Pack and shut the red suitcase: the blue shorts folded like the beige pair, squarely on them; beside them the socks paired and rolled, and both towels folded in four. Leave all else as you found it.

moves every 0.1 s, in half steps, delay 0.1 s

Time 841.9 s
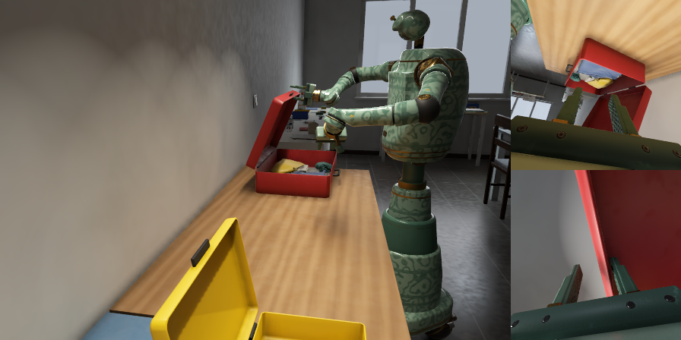C515 R542541799404489525489599502051e639523837 L570588647498564577400500497043e639542582

R493508504493500469500
R493506504493500469500
R493506504492500471504
R494506502492500471500
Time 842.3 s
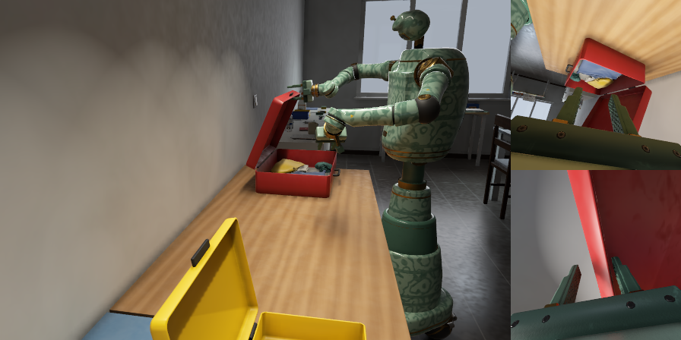C515 R540543799404512525511599497055e640517838 L570588647498564577400500497043e638542582

R496508501494500474500
R497508500494500477500
R496510501492500475503
R497508503492500475500
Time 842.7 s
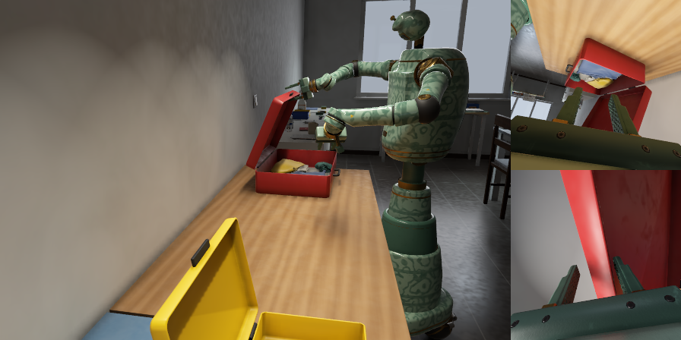C515 R539545800408531524530595492058e640514837 L570588647498564577400500497043e639542582

R497510503494502474500
R497512503493502472500e488474492 Le500500500
R498512501493500469503
R500514500492500468500
